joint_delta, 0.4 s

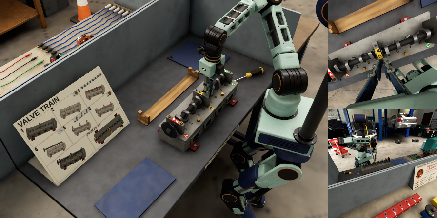R joints 63 59 111 130 -54 85 -86, 336 66 172, 0 0 -100, -40 -92 0, 9. Torso joints 355. Base. Camera 159 1109 1140, 24 -65 -72, -94 -34 0

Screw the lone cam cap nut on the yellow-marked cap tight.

R523454489503527459648491 B500500500
